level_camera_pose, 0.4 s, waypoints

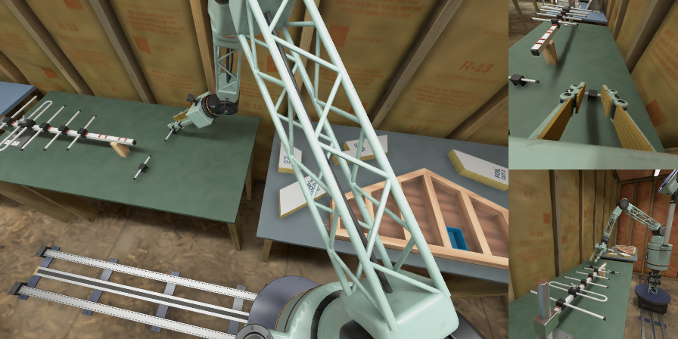R -365 720 733, -79 57 23, 28 0 96, 42. Base. Camera 799, 0 84 55, 100 0 0
R409680433421557523528500596042 B500500500

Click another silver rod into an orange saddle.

R407690434422557524529500596042
